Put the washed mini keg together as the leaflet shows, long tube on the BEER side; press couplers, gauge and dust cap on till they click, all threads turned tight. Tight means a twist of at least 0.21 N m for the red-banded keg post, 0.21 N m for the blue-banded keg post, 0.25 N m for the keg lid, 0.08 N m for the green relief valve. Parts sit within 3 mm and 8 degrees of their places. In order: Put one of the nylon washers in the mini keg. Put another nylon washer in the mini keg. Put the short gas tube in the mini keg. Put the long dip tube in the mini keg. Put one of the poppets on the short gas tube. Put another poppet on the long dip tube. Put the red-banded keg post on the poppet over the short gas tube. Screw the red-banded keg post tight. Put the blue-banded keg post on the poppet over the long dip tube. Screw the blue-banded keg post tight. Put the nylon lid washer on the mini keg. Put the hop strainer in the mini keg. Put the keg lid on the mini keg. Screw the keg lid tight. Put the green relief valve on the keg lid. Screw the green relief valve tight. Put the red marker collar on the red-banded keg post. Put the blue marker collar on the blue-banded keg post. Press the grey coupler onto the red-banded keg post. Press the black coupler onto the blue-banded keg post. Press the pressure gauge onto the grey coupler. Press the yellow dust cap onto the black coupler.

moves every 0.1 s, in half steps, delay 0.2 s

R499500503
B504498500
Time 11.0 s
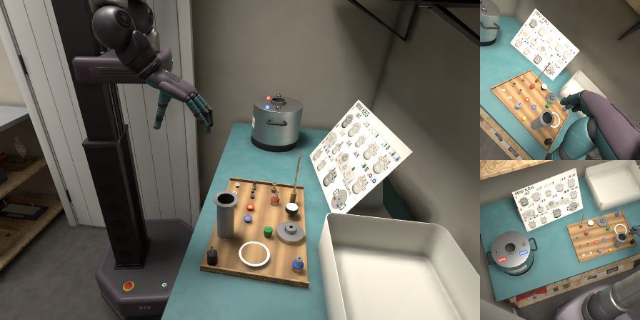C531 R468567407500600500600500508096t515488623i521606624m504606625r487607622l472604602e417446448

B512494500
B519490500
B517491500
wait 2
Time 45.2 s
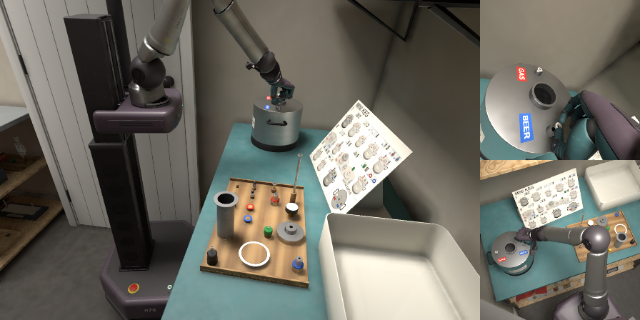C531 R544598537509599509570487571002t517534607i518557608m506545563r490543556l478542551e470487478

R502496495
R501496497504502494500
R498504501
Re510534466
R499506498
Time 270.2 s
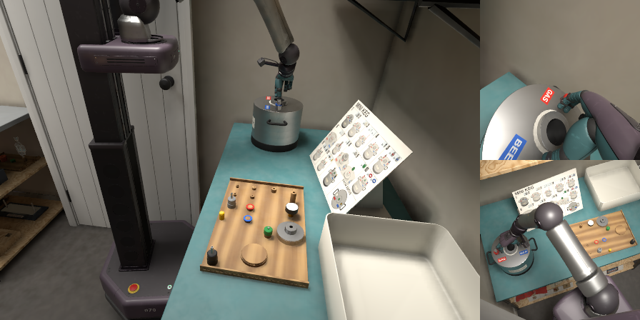C531 R545598556501600501504499600079t515500624i524594625m507594625r490540566l479539560e501472510

R498502496498466501500
R499500498500476500500
R497500499500486500500
hold
hold
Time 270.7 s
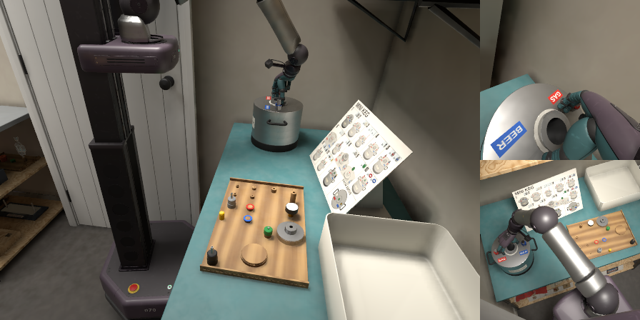C531 R545599556500600500479500598079t515500624i524594625m507594625r490540566l479539560e502477514

Rt500505500i500495500m500495500
hold
Rt500505500i500495500m500495500
Rt500505500i500495500m500495500
Rt500502500i500499500m500499500
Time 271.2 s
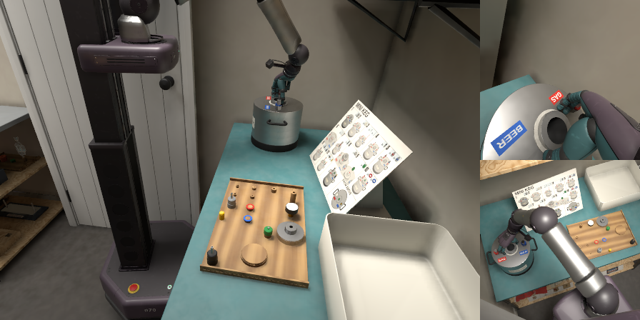C531 R545599556500600500478500597071t515503624i524589625m507590625r490540566l479539560e502478514

Rt500507500i500497500m500497500r500500499l500500498
Rt500512500i499495500m500495500r500500497
Rt500513500i499494500m500494500l501500497
Rt500508500i500497500m500496500
Rt500502500i500499500m500499500r500500501l500500501
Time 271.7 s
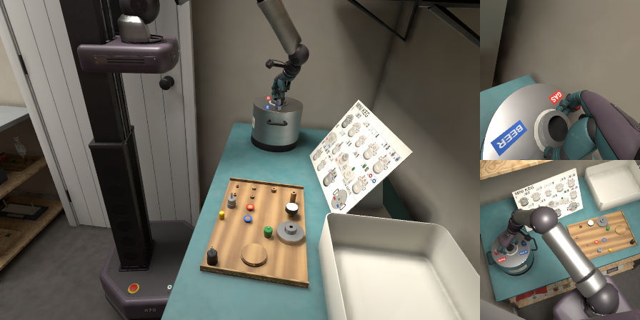C531 R545599556500600500478500597062t515508624i524585625m506586625r490540564l479539558e502478514

Rt500498500i500502500m500502500r500500502
Rt500496500i500504500m500504500
hold
hold
R498498496
Rr500500501l500500501
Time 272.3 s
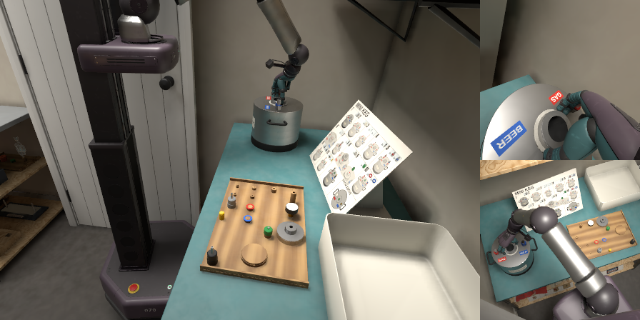C531 R545599556500600500478500597070t515504625i524589625m507589625r490540565l478539559e502478514

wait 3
Rl501500500
R499498498
hold
hold
R498474496500502500500t500491500i500510500m500509500e496484491
R498450492500508500500
R498424474500522500500
R497416448500534500500
R497428417500544500500m500501500
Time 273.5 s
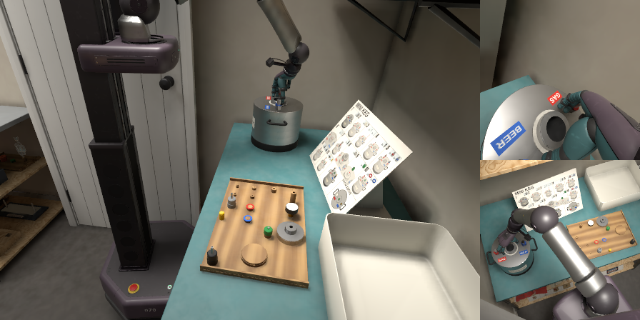C531 R545596556500600500479500598085t515497625i524597626m507596626r490540566l479539560e502476513

R496448391500548500500
R495472376500550500500e477448426
R494488369500550500500e482462422
R493502368500550500500e487474419
R493512368500550500500e489484423
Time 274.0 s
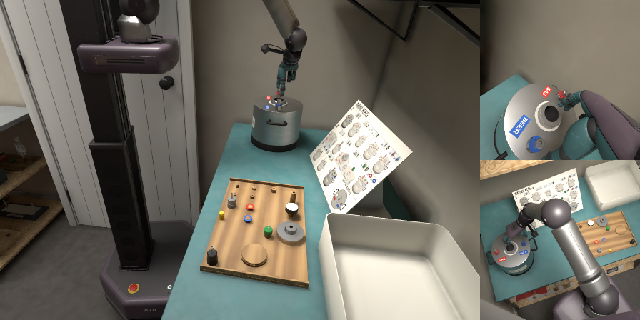C531 R545584540500600500507500600089t515495624i524599625m507599625r490540566l479539560e495461504

R491518368500552500500e492494424
R494524369500552500500e493500423
R494526369500550500500e493504423
R493530372500550500500e495510422
R493534372498550501500e496516424
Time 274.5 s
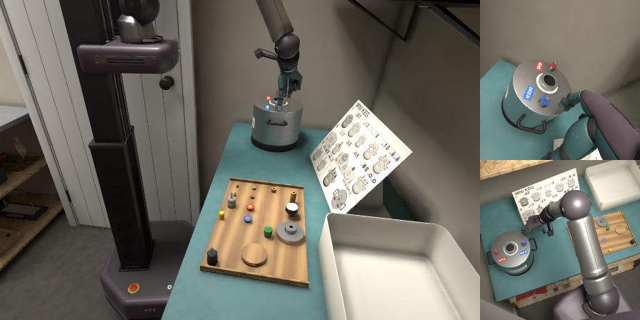C531 R544586514500600501541499591089t515495624i524599625m507599625r490540566l479539560e493457488

R494536374498552501500
R494538374498550501500
R494540374499550498500
R494542374499550498500
R493544377499552498500
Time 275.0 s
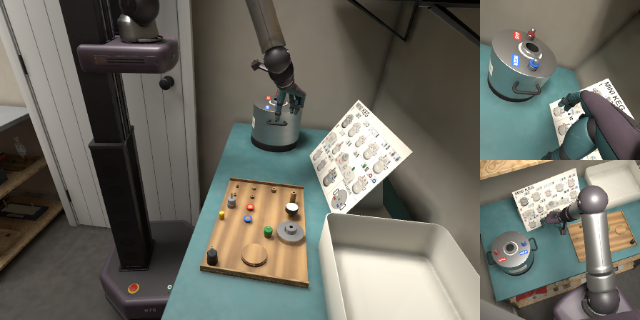C531 R544593489500600500570500572089t515495624i524599625m507599625r490540566l479539560e492460473

R493544377500552500500
R493544377500552500500
R493546377500550500500
R494548378499550498500
R494550378497550499500
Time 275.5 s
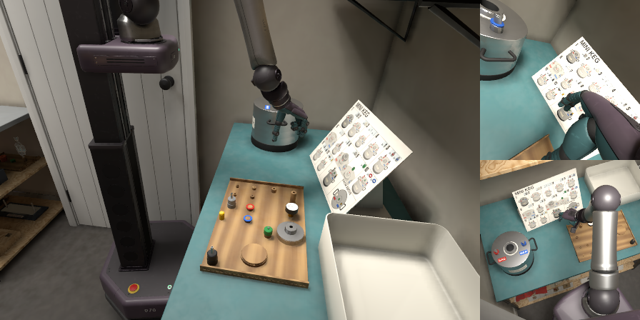C531 R543601464500600501590500543089t515495624i524599625m507599625r490540566l479539560e491467460

R495550380498552501500
R494550378498552501500
R495552380500552500500
R495554380499550498500
R494556383499550498500
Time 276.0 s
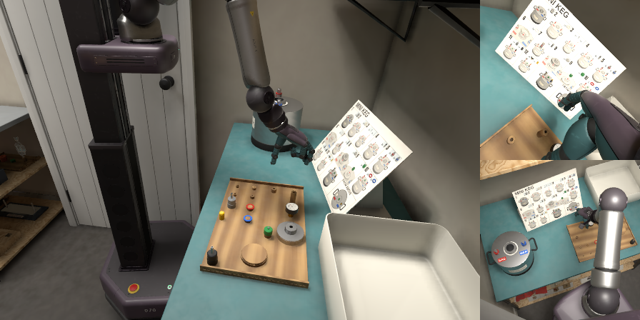C531 R542611440500600500600500509089t515495624i524599625m507599625r490540566l479539560e491477451

R494558383497550499500
R496560386497550499500
R495562389498550501500
R495562398500548500500
R495558422499538498500
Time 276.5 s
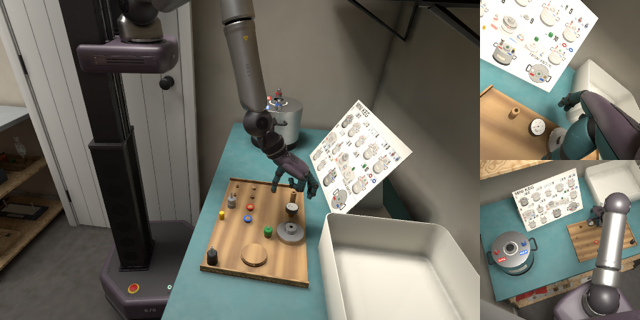C531 R542623416500600500597500475089t515495624i524599625m507599625r490540566l479539560e491490444

R497550448499528498500
R499534476
R500518491
hold
hold
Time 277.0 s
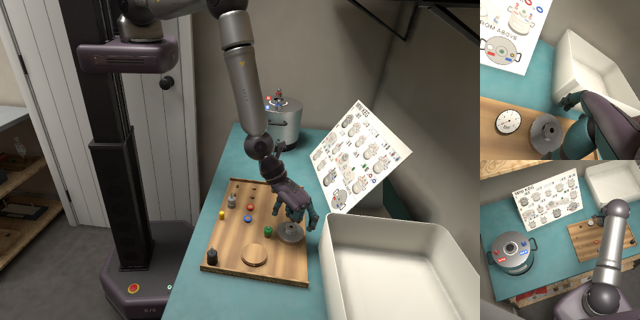C531 R541634401500600501588500452089t515495624i524599625m507599625r490540566l479539560e491503440

hold
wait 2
R497498504
hold
hold
R499498503
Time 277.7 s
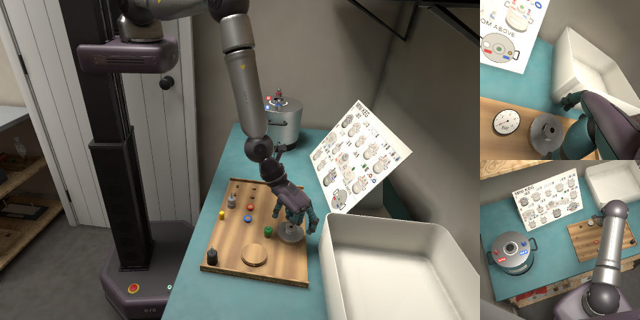C531 R541635401500600500587500451089t515495624i524599625m507599625r490540566l479539560e492504441

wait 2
R498512501
R498526501
R496540502
R496546502
R498540501
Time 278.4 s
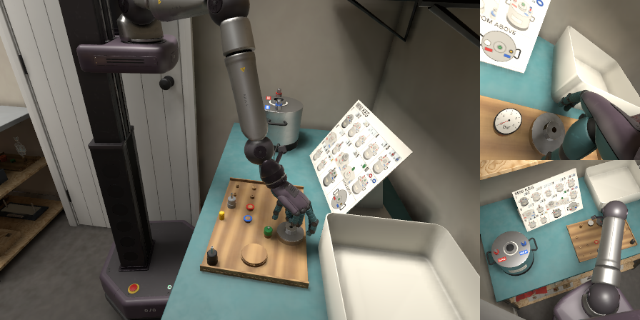C531 R541638401500600500587500451089t515495624i524599625m507599625r490540566l479539560e492506441

R498534501
hold
R498510501
hold
Rt500505500i500495500m500495500
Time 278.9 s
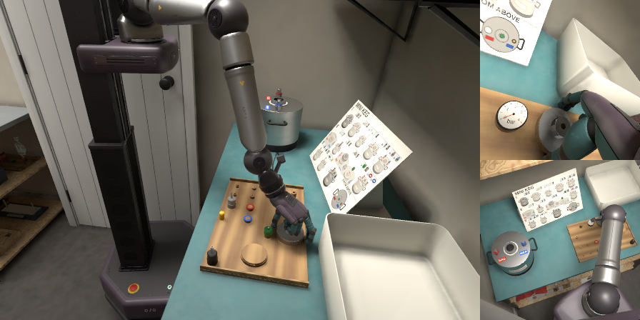C531 R541645401500600500587500451089t515495624i524599625m507599625r490540566l479539560e492513441

hold
Ri500496500m500495500
Rt500504500i500496500m500495500
Rt500504500i500496500m500495500
Rt500504500i500496500m500495500
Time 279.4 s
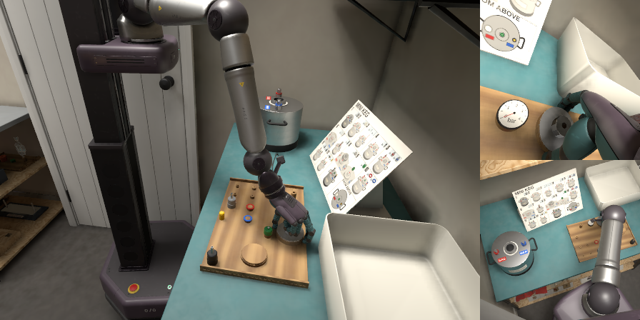C531 R541645401500600500587500451079t515500625i524594626m507593625r490540566l479539560e492514441

Rt500499500i500496500m499500500
Rt500504500i500499500m500498500
Rt500515500i500494500m500493499r500500498l500500498
Rt501526499i499490500m500488498r500500497
Rt501528498i499487500m500487498l501500497
Rt502529498i499486500m500485498r500500497
Rr500500497l501500498
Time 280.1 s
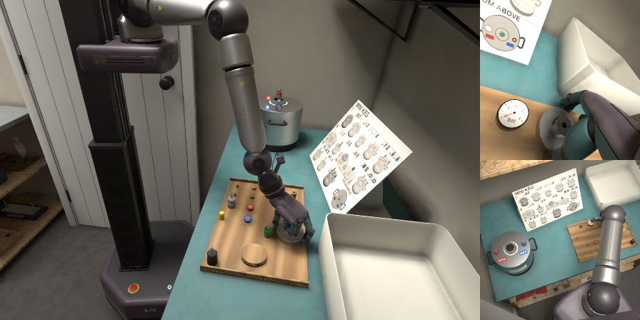C531 R541645401500600500587500451071t515503624i524589625m506589625r490540563l479539557e492514441

Rl500500498
R499496503r500500497l500500498
hold
Rr500501497l500501498
R498490501
R498476501
R499456507498496501500r500501498l500501498
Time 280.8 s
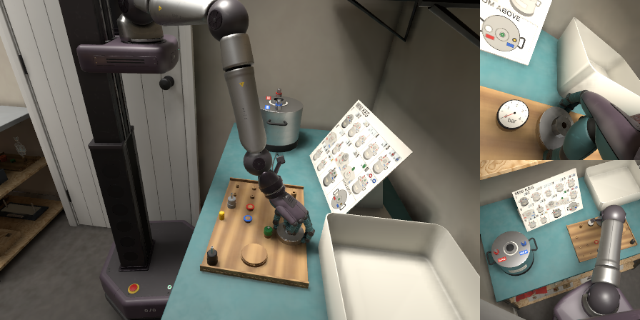C531 R541645401500600500587500451071t515503624i524589625m506589625r490540559l479540554e492514441

R499434521498492501500
R500414545500484500500
R499402572500478500500r499502499
R500400596500474500500
R502404613500472500500e521398561
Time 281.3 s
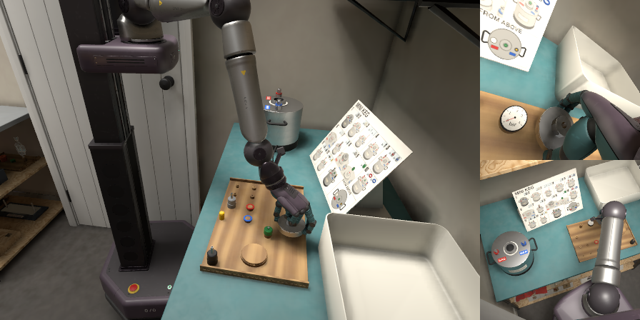C531 R541637403500600500589500454071t515503625i524589625m506589625r490541556l478541551e493505442

R503412623500472500500
R501418629501472502500
R501424633501470502500
R501428633501470502500
R502432635502470499500
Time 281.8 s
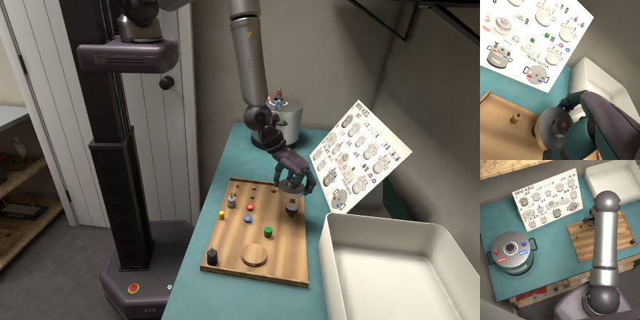C531 R542619424500600499596500471071t515503625i524589625m506589625r490543556l478541551e497485454

R502434637502472499500
R502438640502472499500
R502440640500472500500
R502442640500470500500
R502444640500470500500
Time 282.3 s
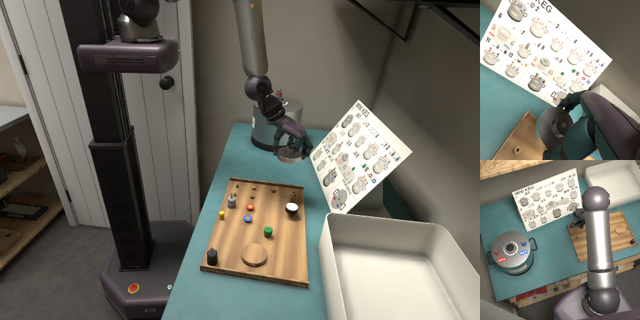C531 R543606451500600500600500491071t515503625i524589625m506589625r490543556l478541551e497470468

R502446640501472502500
R502450640501472502500e482454578
R502452641501472502500e480458577
R501454642500470500500
R501456642500472500500
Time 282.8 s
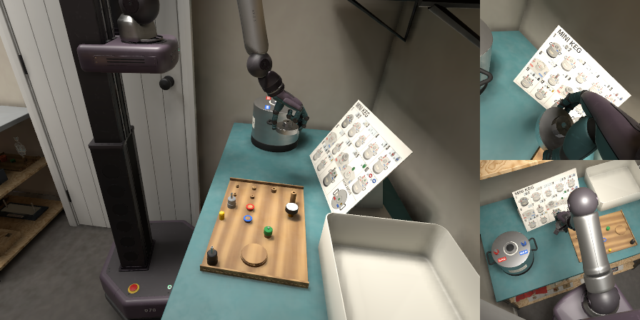C531 R543595479500600500599500510071t515503625i524589625m506589625r490543556l478541551e494459484

R501458642500472500500
R502460644502472499500
R502464644502470499500
R502468646502470499500
R502472646500470500500
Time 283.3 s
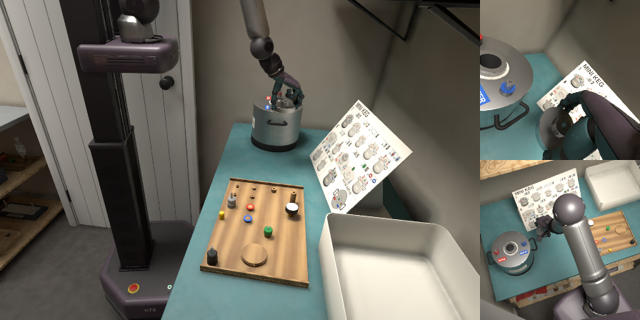C531 R544587507500600499596500530071t515503625i524589625m506589625r490543556l478541551e490452498

R502478646500472500500
R502486646500472500500
R501504642502472499500
R502524631502472499500
R499542603502476499500
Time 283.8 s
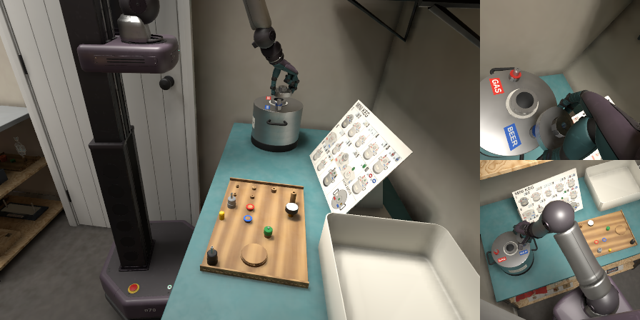C531 R545583536500600499588500548071t515503625i524589625m506589625r490543556l478541551e487451509

R499550565500484500500
R497544530500490500500
hold
R498510501
hold
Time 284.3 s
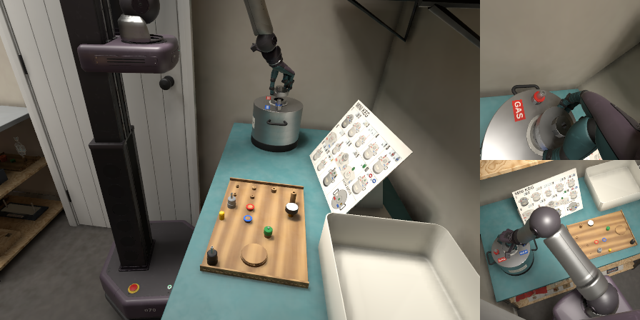C531 R545590556500600499580501561071t515503625i524589625m506589625r490543556l478541551e491459518

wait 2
R498498496
hold
R497498495
R498498492
hold
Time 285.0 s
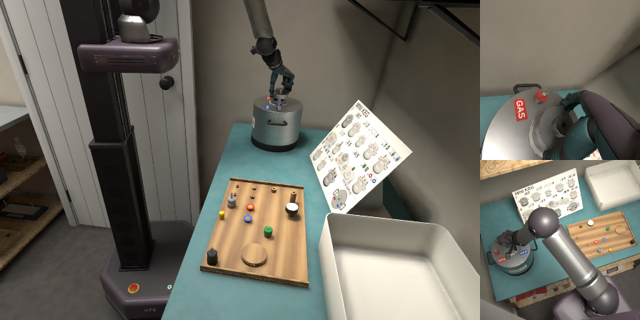C531 R545592556500600500579500561071t515503625i524589625m506589625r490543556l478541551e492461518

hold
hold
hold
Re495500516
Re488500535
Re479500553
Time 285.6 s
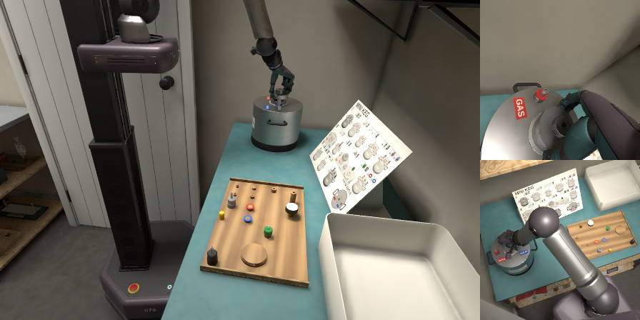C531 R545593555500600500579500561071t515503625i524589625m506589625r490543556l478541551e492461518

Re474502564
Re472506570
Re468510576
Re463516583
Re459524589
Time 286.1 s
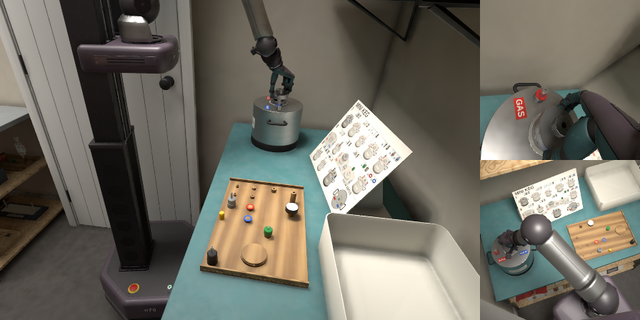C531 R545593555500600500579500561071t515503625i524589625m506589625r490543556l478541551e489461527

Re456528588
hold
Rt501528498i498486500m501486499
hold
hold
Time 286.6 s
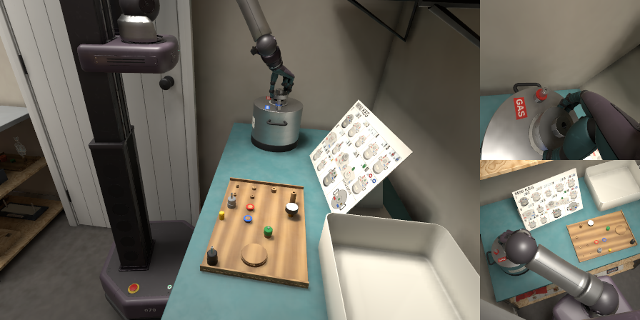C531 R545593556500600500579500561071t515503625i524589625m506589625r490543556l478541551e481465543

hold
hold
R497500499
R497504499
R497506499
R497506499
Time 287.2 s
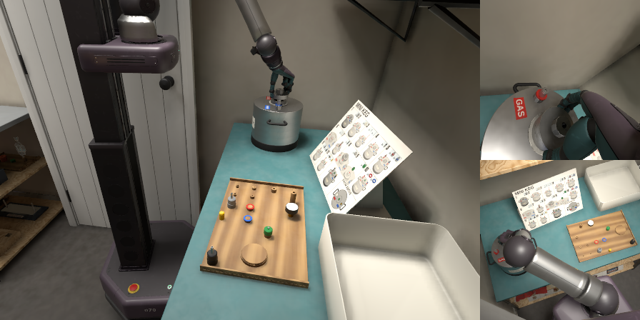C531 R545593555500600500579500561071t515503625i524589626m507589626r490543556l478541551e480466545

R497506499
R499506498
R499506498
R498506496
R498504496e497512512
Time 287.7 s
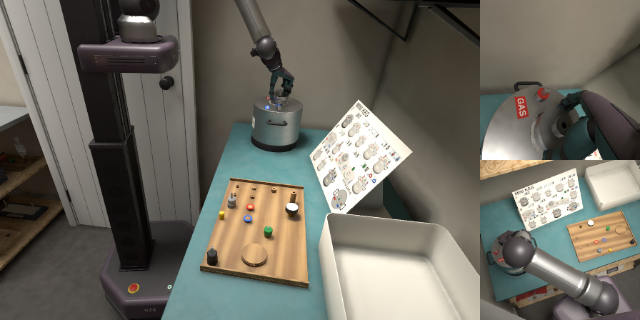C531 R545595556500600500579500561071t515503625i524589626m507589626r490543556l478541551e481467545

R498504496e497512512
R497504499e498512510
R497504499e502510504
R497502499e503506501
Re503504501
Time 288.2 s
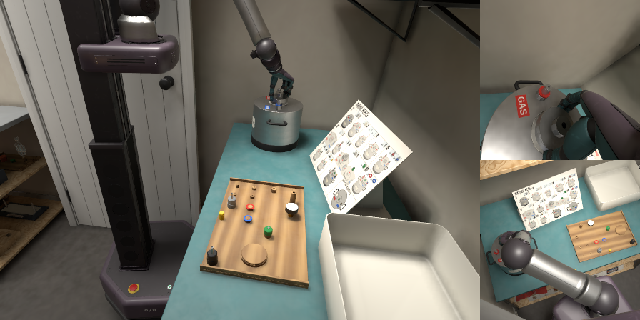C531 R545596556500600500579500561071t515503625i524589626m507589626r490543556l478541551e481469547

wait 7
R497494499
hold
hold
R497496499t501517500i499491500m500491499
Rt500503500i500499500m500498500
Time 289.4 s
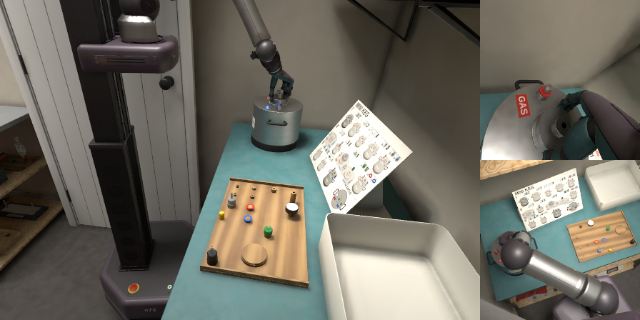C531 R545597556500600500579500561071t515503625i524589626m507589626r490543556l478541551e481470548

Rt500498500i500502500m500502500
Rt500497500i500504500m500504500
R496498497t500494500i500507500m500508500r500499501l500499501
Rt500494500r500499502l501498503
Rt500497500r500498506l501498505
Rm500501499r500499504l500500504
Rt500501500l500500503
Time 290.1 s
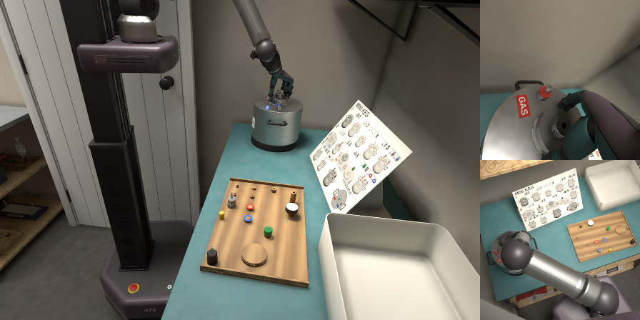C531 R545597556500600500579500561087t515495624i524596626m507597626r490542557l478540553e481470548

Rr500498503
R499500498500498500500t500502500m500499500r500499505l501499503
R499500498500492500500t500507501i500497500m500496500r500500503l501500502
R499498498500474500500t500502500i499500500m500498500r500501503l501500502
R499498498502436499500t500507501i500497500m500496500r500501500l501500500
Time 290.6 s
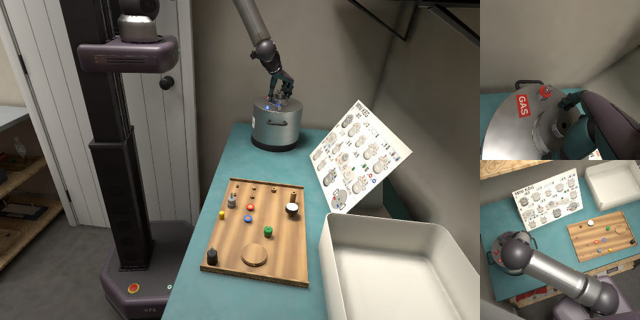C531 R545597556500600500579500562085t515497625i524597626m507597625r490539564l478539558e481470547

R499498498502400499500t500498499i500501499m500501500r500500501l500500501
R500498496500376500500e554542460
R497498495500366500500t499497499i500502500
R496498493499362503500
R495500494499362503500
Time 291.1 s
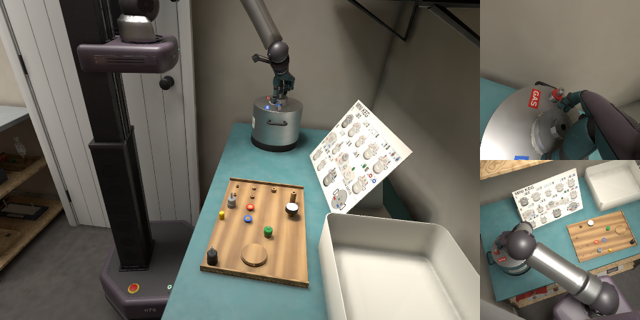C531 R546597557501600500536499593083t516498624i524596625m507595625r490540566l479539560e488473541

R496498493499362503500
R496498493501362502500
R496498493501362502500t500501500
R497498495498362501500
R498498496498362501500
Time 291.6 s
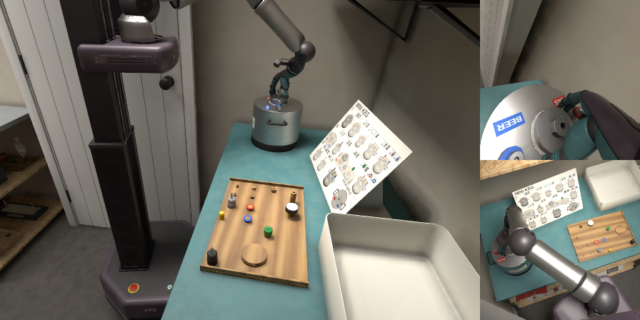C531 R545597556501600501445500584084t515497624i524596625m507596625r490540566l479539560e495487539

R498498496498362501500
R496500497498364501500
R497500499498364501500
R497498499500364500500
R497498499499374503500t500507500i500495500m500495500
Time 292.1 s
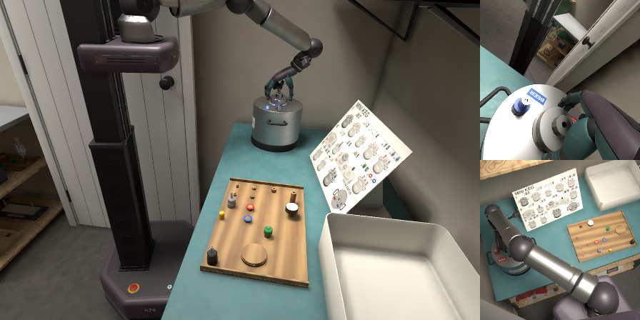C531 R545597556500600500400500504083t515498624i524596625m507596625r490540566l479539560e497504542

R497496499499400503500
R497498499498432501500t500507500m500495500e462506545
R497498499500462500500t500501500i500496500m500495500
R496498497i500500499m499500500
Rt499508501i500498500m500498500
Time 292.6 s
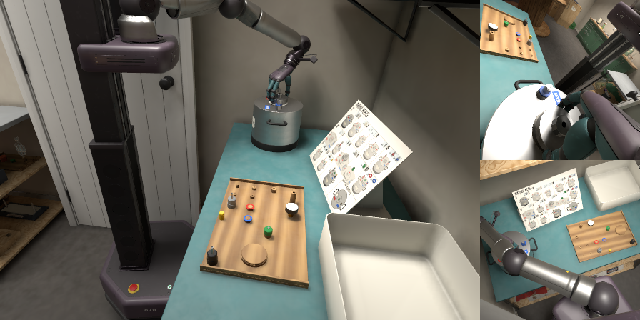C531 R545597556499600500422499437074t516503624i524592625m507592625r490540566l479539560e489509552

Rt499514501i500496501m500496500r500500497l500500497
Rt500519500i500493501m500493500l501500497
Rt500517500r500500497
R496498497500512500500m500492499r500500497l501501498
R498498496500526500500l501500498
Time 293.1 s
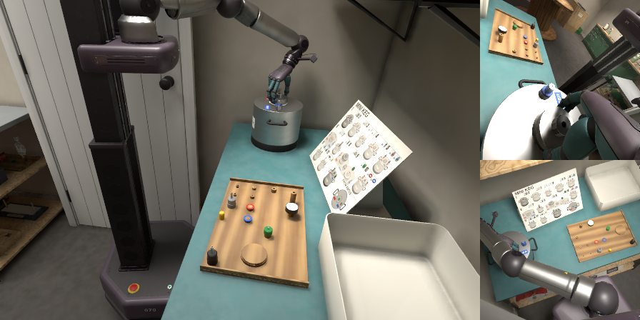C531 R545597556499600500425500433072t516505625i524591626m506591625r490540563l479539557e487508554

R498500496500562500500i499493500r500500497l500500498
R498500496500598500500r500500497l500500498
R496500497500626500500
R496498497500640500500m500493500r500501497l500501498
R496498497500646500500
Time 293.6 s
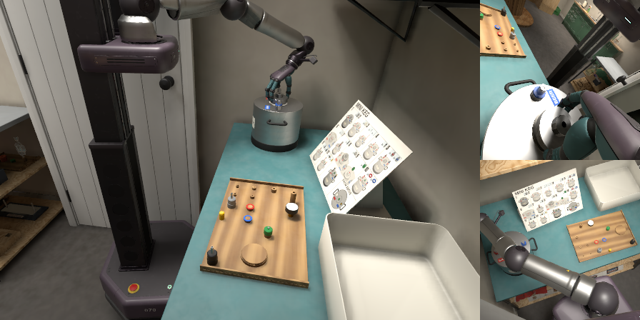C531 R545597556500600500407500463071t515504625i524591625m506591625r490540559l479540554e492510549

R497498499502648499500
R497498499502648499500t502516500r500501499l500501498
R497498499502648499500
R497498499502646499500
R497500499502646499500r499501499
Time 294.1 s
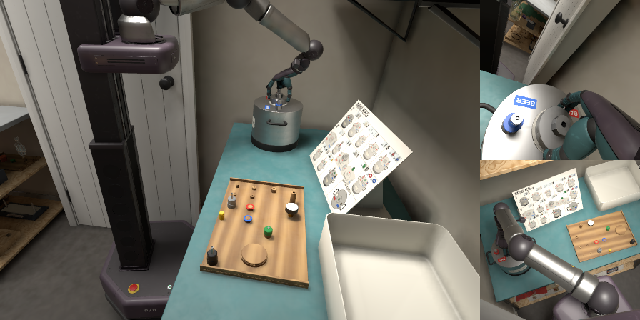C531 R545597556500600500418500558071t516504625i524591625m506591625r490541557l478541551e496500542

R497500499500646500500
R497498499500646500500
R498498501500646500500
R498498501499646498500
R498498501499646498500t499518499m500495499r500501500
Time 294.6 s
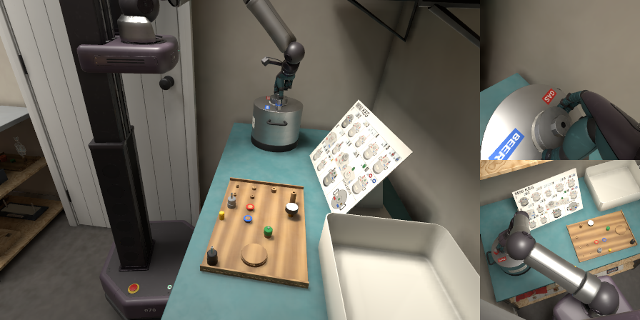C531 R545597556500600500506500600071t517503625i524590625m506590625r490542556l478542551e491482542

R497500499499642498500t499515500i499496501m500496500e432460553
R495500498500606500500t500507500i500499500m500499500
R495498498500554500500t501500500i500501500m500501500r500499500
R497498499499482498500t502497500i500503500m500503500
R500498500499422498500t502495500i500504500m500504500e540512463
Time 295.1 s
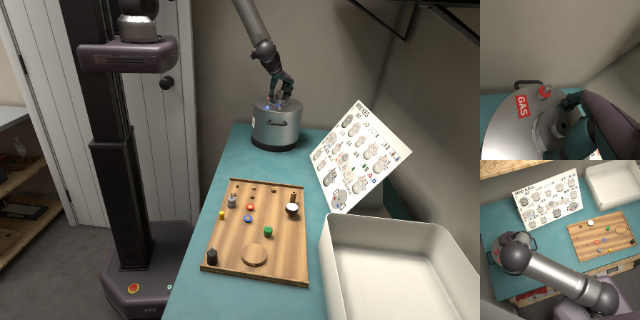C531 R545597556500600500583500556073t515502624i524590626m506590625r490543556l478542551e480471549

R500498500499380498500
R498498496500362500500
R497498495500356500500t500501500i500502500m500502500r500499502l500499501e557560466
R496500493501354502500
R494500492499354503500l500500501
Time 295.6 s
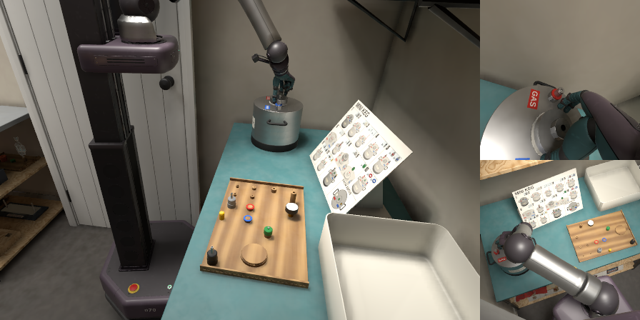C531 R546597557501600500539500592082t517497624i524594625m506594625r490542556l478542551e486474544

R494500492499352503500t499501501l501500501
R495498494498352501500
R496498493500354500500t499500500r500500502l500500502
R499498494500354500500r500500503l500499504
R499498494498356501500r500500504
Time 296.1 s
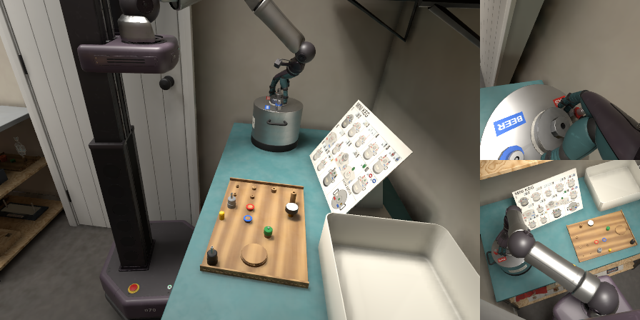C531 R545597556501600500444500583083t516498625i524596625m506595625r490541558l478541552e495489540

R498498496498356501500r500500504l500500503
R496498497498356501500r500501503l500500502
R497498499498356501500r500500502
R497498499498358501500t499504500i500497500m500497500r500499503l501499503
R497498499498380501500t499505500i500495500m500495500
